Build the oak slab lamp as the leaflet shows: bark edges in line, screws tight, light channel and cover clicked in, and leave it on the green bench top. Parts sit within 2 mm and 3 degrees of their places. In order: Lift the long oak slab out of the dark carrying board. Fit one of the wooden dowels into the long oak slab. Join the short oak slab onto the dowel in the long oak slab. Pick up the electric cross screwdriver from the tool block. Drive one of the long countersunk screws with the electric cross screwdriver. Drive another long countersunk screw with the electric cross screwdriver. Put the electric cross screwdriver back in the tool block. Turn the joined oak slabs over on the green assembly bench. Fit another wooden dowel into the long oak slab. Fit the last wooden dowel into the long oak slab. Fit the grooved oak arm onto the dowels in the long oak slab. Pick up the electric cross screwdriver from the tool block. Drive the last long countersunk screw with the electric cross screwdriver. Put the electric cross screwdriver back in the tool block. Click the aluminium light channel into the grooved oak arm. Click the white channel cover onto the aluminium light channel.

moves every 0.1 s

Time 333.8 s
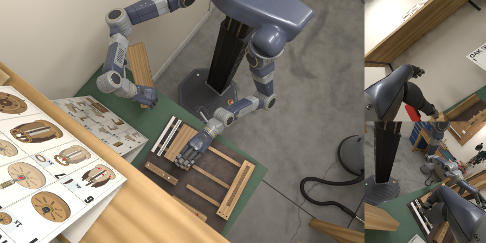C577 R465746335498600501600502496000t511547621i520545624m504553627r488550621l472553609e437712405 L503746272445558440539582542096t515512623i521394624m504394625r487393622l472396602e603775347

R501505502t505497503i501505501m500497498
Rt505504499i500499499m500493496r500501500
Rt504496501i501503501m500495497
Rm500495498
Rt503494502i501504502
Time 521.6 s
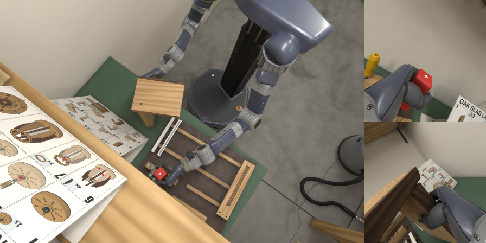C577 R460760343492532405400499508022t516525625i521562626m505562626r487561622l472559609e513781455 L470753256404524517518504598008t519471622i520442622m504453622r488447621l473430609e582768320

hold
hold
L500499501
L500500502t503477493i500510497r500503499
L501501502
L501502501
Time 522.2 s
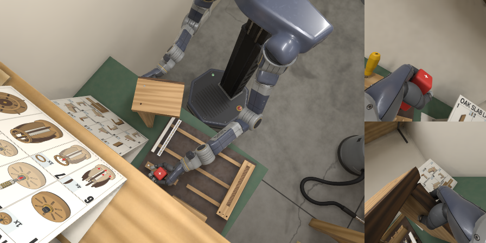C577 R460760343492532405400499508022t516525625i521562626m505562626r487561622l472559609e513781455 L470754256404524517518504598008t520471622i521442622m504453622r488448621l473430609e582769320

L501502501
L501502501
L501503501
L501503501
hold
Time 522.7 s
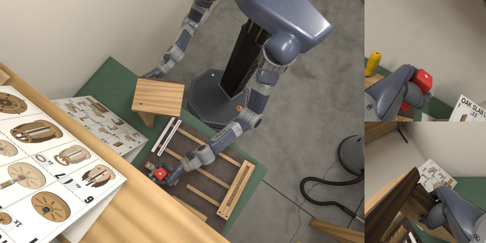C577 R460760343492532405400499508022t516525625i521562626m505562626r487562622l472559609e513781455 L470755256404524517518504598008t520471622i521442622m504453622r488448621l473431609e582769320

hold
hold
hold
hold
hold
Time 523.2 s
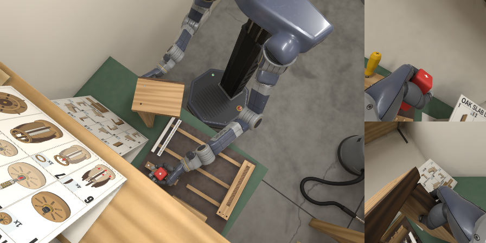C577 R460760343492532405400499508022t516525625i521562626m505562626r487562622l472559609e513781455 L470755256404525517518504598008t521471622i521442622m504453622r488448621l473431609e582769320

hold
hold
hold
hold
hold
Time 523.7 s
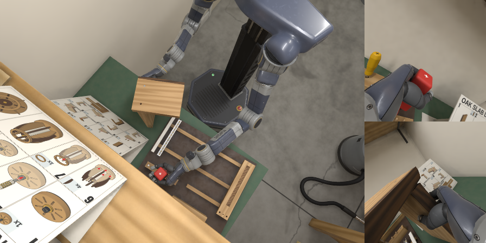C577 R460760343492532405400499508022t516525625i521562626m505562626r487562622l472559609e513781455 L470755256404525517518504598008t521471622i521442622m504453622r488448621l473431609e582769320

hold
hold
hold
Lt500477493
hold
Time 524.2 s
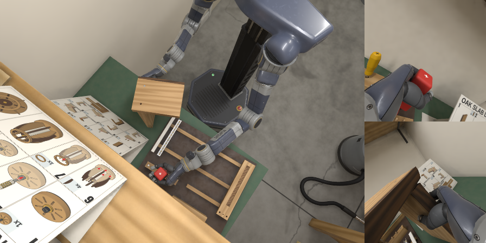C577 R460760343492532405400499508022t516525625i521562626m505562626r487562622l472559609e513781455 L470755256404525517518504598008t521471622i521442622m504453622r488448621l473431609e582769320

hold
hold
hold
hold
Rt505540482m499492497l500496499
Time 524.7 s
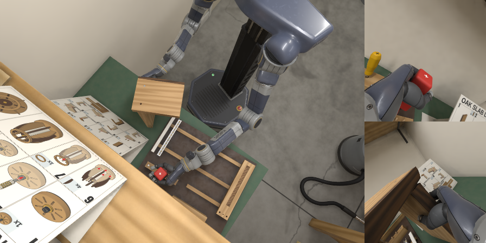C577 R460760343492532405400499508022t516525625i521562626m505562626r487562622l472559609e513781455 L470755256405525517518504598008t520471622i521442622m504453622r488448621l473431609e582769320

hold
hold
hold
hold
hold
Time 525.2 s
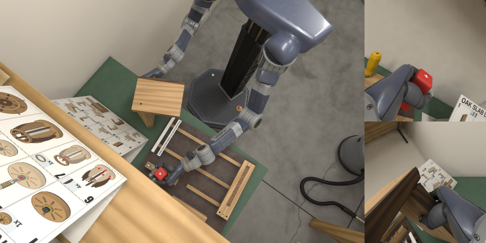C577 R460760343492532405400499508022t515525625i521562626m504562626r487562622l472559609e513781455 L470755256405525517518504598008t520471622i521442622m504453622r488448621l473431609e582769320

hold
hold
hold
Lr501503498l501501500
hold
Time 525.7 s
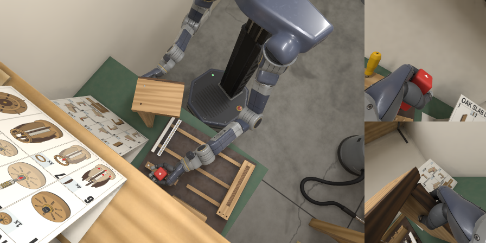C577 R460760343492532405400499508022t515525625i521562626m504562626r487562622l472559609e513781455 L470755256405525517518504598008t520471622i521442622m504453622r488448620l473431609e582769320

hold
L500501501
L500499501r500502499
L500498502
L500497502
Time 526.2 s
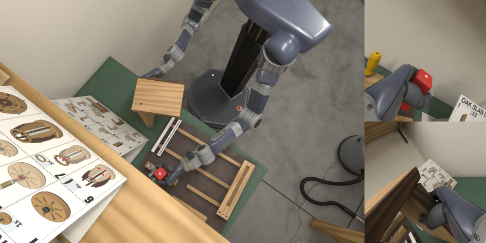C577 R460760343492532405400499508022t515525625i521562626m504562626r487562622l472559609e513781455 L470755256405525517518504598008t519471622i521442622m504453622r488448620l473430609e582769320

L501495501
L501494501
L501493501
L500493501
L500492501
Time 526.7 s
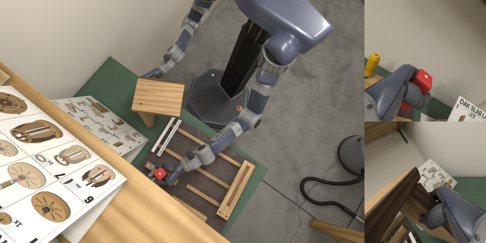C577 R460760343492532405400499508022t515525625i521562626m504562626r487562622l472559609e513781455 L470753256404524517518504598008t519471622i521442622m504453622r488448620l473430609e581768320

L501492502
L501493502t503477493l500501500
L501493502
hold
hold
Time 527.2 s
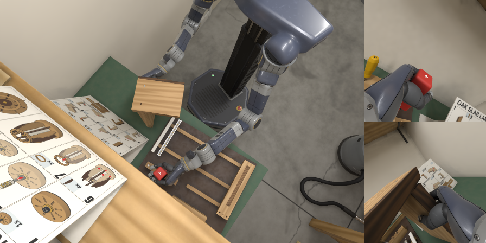C577 R460760343492532405400499508022t515525625i521562626m504562626r487562622l472559609e513781455 L470750256404524517518504598008t519471622i521442622m504453622r488448620l473430609e581768319

hold
Rt505539483l499496499 L500496501
L500494501
L500491501
L501491501
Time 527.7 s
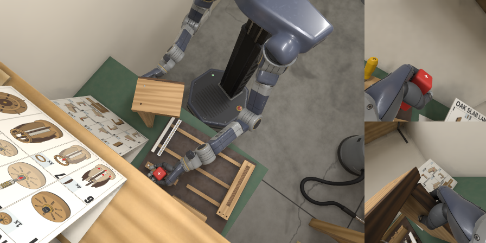C577 R460760343492532405400499508022t515525625i521562626m504562626r487561622l472559609e513781455 L470748256404524517518504598008t519471622i521442622m504453622r488448620l473430609e581768319

L501489501
L501489501
L500489502
L500490502
L500489502
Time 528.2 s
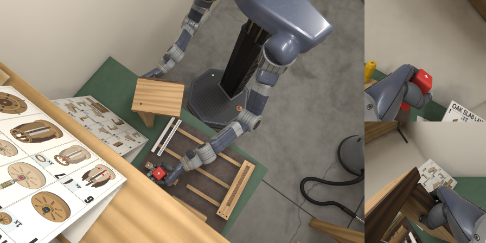C577 R460760343492532405400499508022t515525625i521562626m504562626r487561622l472559609e513781455 L470743256404524517518504598008t519471622i521442622m504453622r488448620l473430609e580766318

L501490501
L501493501
hold
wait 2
L501497501
L501494501
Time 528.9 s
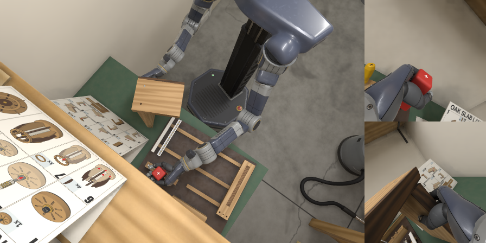C577 R460760343492532405400499508022t515525625i521562626m504562626r487561622l472559609e513781455 L470741256404524517518504598008t519471622i521442622m504453622r488448620l473430609e579766317

L501491501t504476493i499510498r500502499l500501500
L500489502
L500486502e499494493
L501484502e499493492
L501483501e498493493
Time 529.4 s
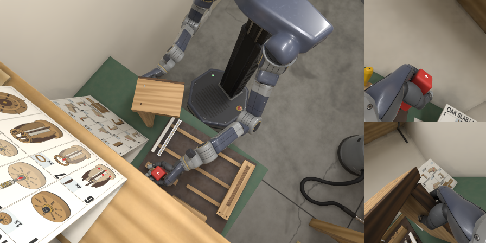C577 R460760343492532405400499508022t515525625i521562626m504562626r487561622l472559609e513781455 L470735256404524517518504598009t520471622i520440624m504453622r488448620l473430609e579764314

L501483501
L500482503
L499481506
L496478512499501500500
L493475519
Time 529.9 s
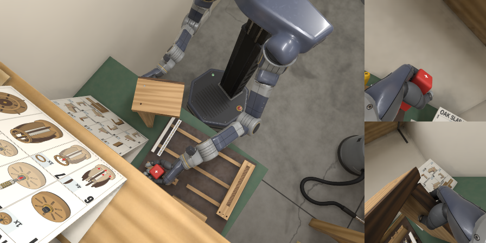C577 R460760343492532405400499508022t515525625i521562626m504562626r487561622l472559609e513781455 L469726258404524517519504598009t520471622i520440624m504453622r488448620l473430609e576760312

L489471527499502500500
Rl501496499 L488468533499503500500
L488465537498504500500t502476493i500513496r500501500e486488493
L488464538498504500500e485485492
L489463538498505499500e483482492
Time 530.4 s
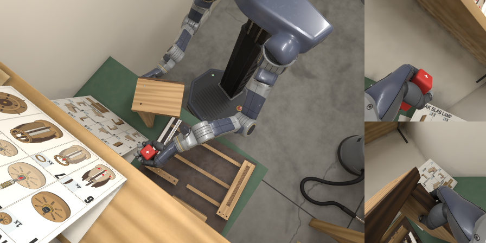C577 R460760343492532405400499508022t515525625i521562626m504562626r487562622l472559609e513781455 L463709275405524522524506597009t520471622i521441623m504453622r488448621l473430609e569755309

L491462538498505498500e482479491
L492462538499505498500e481477491
L493462538499506498500e480475492
L493463539499506498500e480473493
L493464540499505499500e479472495
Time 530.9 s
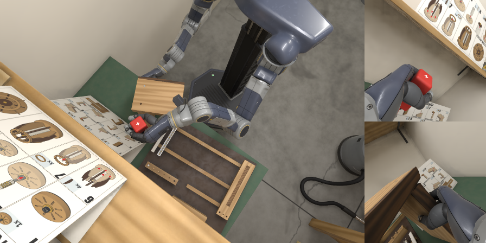C577 R460760343492532405400499508022t515525625i521562626m504562626r487562622l472559609e513781455 L458689295409527530534508594009t520472622i521441623m504453622r488447621l473430609e559743305

L493465541500505499500e477472499
L492467542501505499500e476472502
L491470543501504500500e477475505
L491473542502503500500e477476508
L492479538502503500500e479481510
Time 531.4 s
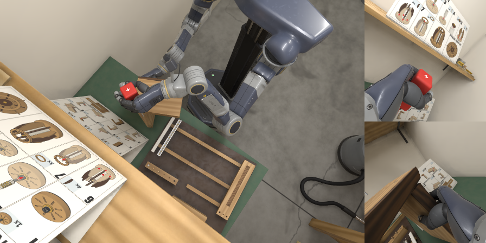C577 R460760343492532405400499508022t515525625i521562626m504562626r487562622l472559609e513781455 L452673318411526538541506591009t520472622i521441623m504453622r488447621l473430609e546728307

L493487532502502500500e484488509
L495496522501501501500
L497503514
L500508507500501500500i499513496r501503499
L501510503
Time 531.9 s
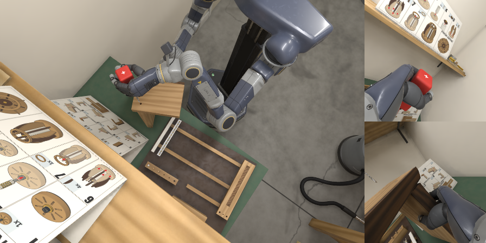C577 R460760343492532405400499508022t515525625i521562626m504562626r487561622l472559609e513781455 L449672329412525541543504590009t520472622i521441623m504453622r488448621l473430609e541727310

L501508500
L501505500
hold
hold
hold
L502501501
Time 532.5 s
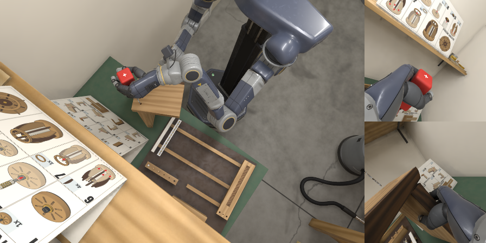C577 R460760343492532405400499508022t515525625i521562626m504562626r487562622l472559609e513781455 L449675328412525541543504590009t520472622i520441623m504453622r488448621l473430609e542730310

L503502501
hold
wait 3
L501499501
hold
Rt504539483i499484494r500496499l499496499 Lm500500501r500502499
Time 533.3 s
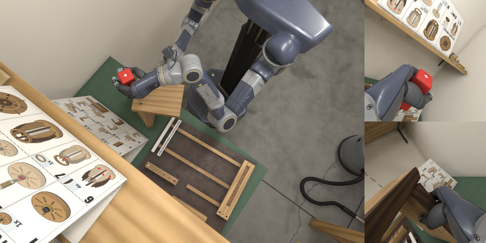C577 R460760343492532405400499508022t515525625i521562626m504562626r487562622l472559609e513781455 L450675328412525541543504590009t520472622i520441623m504453622r488448621l473430609e543731310

L501501501
L501502501
L502503501m500502499
L502504501
L501504501
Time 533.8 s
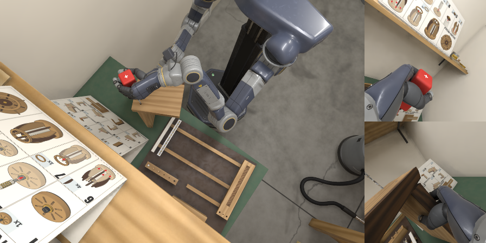C577 R460760343492532405400499508022t515525625i521562625m504562626r487561623l471559609e513781455 L450678328412525541543504590009t520472622i520441623m504453622r488448621l473430609e543732311

L501502501
L501501501
hold
hold
hold
L502500502
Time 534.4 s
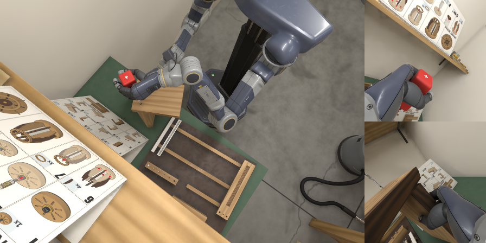C577 R460760343492532405400499508022t515525625i521562625m504562626r487561623l471559609e513781455 L450678328412525541543504590009t520472622i520441623m504453622r488448621l473430609e543733311

L502503502
L501506501
L500508501
L501509501e505506499
L501507501e504504499
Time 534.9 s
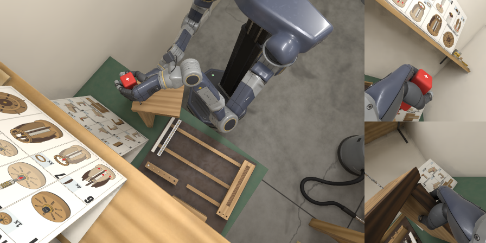C577 R460760343492532405400499508022t515525625i521562625m504562626r487561623l471559609e513781455 L450683328412525541543504590009t520472622i520441623m504453622r488448621l473430609e545736311

L501505501e503504500
L501504501e502503500
hold
hold
hold
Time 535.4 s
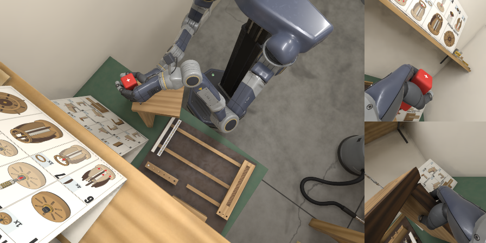C577 R460760343492532405400499508022t515525625i521562625m504562626r487562623l471559609e513781455 L450684328412525541543504590009t520472622i520441623m504453622r488448621l473431609e546738311

L501501501
L501502501
L501504501
L500507501
L500509501
L499511501
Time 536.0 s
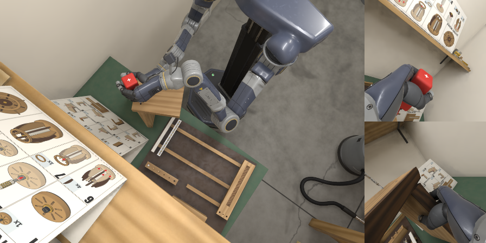C577 R460760343492532405400499508022t515525625i521562625m504562626r487562623l471559609e513780455 L451684329412525541543505590009t522472622i521441623m504453622r488448621l473431609e547738311

L498512500
L498512500t496476492i500511496l500501500
L497512500
L497512500
L497512500
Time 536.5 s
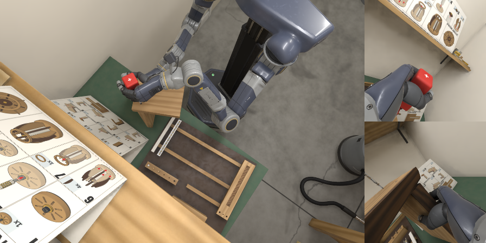C577 R461760343492532405400499508022t515525625i521562625m504562626r487562623l471559609e512780455 L451685329412525540543506590008t521471622i521442622m504453622r488448621l473431609e547739311

hold
L498512499502500499500
R500500501 L498512499
L498512500
L497512500
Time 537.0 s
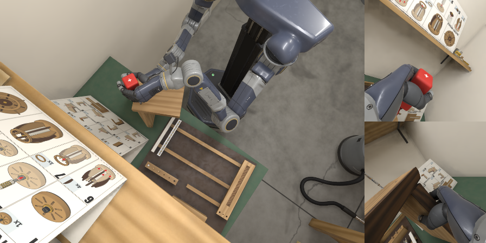C577 R461760343492532405400499508022t515525625i521562625m504562626r487562623l471559609e512780455 L451685329412525540543506590008t521471622i521442622m504453622r488448621l473431609e547739311

L497512500
L498512500
L498512500
L498512500
hold
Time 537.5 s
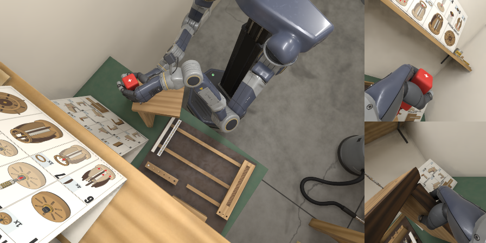C577 R461760343492532405400499508022t515525625i521562625m504562626r487562623l471559609e513780455 L451686329412525540542506590008t521471622i522442622m504453622r488448621l473431609e547739311

L498512500
hold
L497512500
L497512500
L498512500
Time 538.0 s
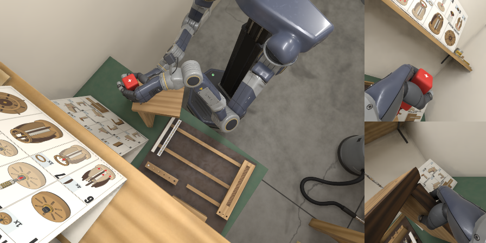C577 R461760343492532405400499508022t515525625i521562625m504562626r487562623l471559609e513780455 L451686329412525540542506590008t521471622i522442622m504453622r488448621l473431609e547740311

L498512500
hold
Rm501491496l501496499 L498512500
L498512500
hold
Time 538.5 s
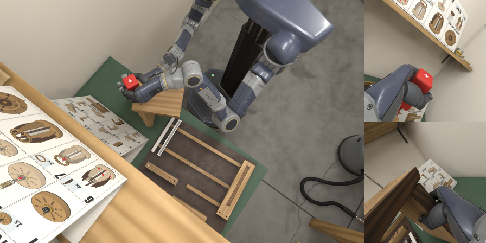C577 R461760343492532405400499508022t515525625i521562625m504562625r487562623l472559609e513780455 L451687328412525540542506591008t521471622i522442622m504453622r488448621l473431609e547740312

L497512500
hold
L498512500
L498512500
L498512500
